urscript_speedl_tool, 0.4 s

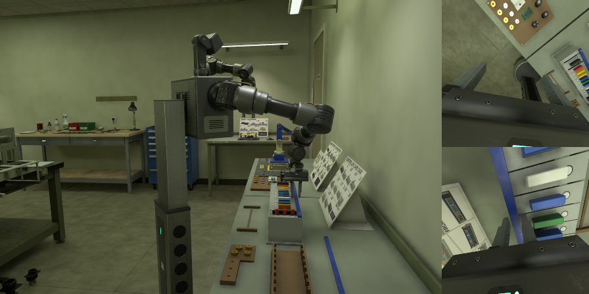R 351 477 1583, 0 100 0, -99 0 16, 22. L 173 127 2172, 0 100 0, 43 0 -90, 110. Base. Camera 605, 0 15 99, 100 2 0

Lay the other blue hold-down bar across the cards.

speedl(in_tool([0.055, -0.010, -0.101, 0.00, 0.01, 0.00]), a=5) # right
rq_move(189) # right
speedl(in_tool([0.000, 0.000, 0.000, 0.00, 0.00, 0.00]), a=5) # left
rq_move(0) # left
set_base([0.000, 0.000, 0.000])
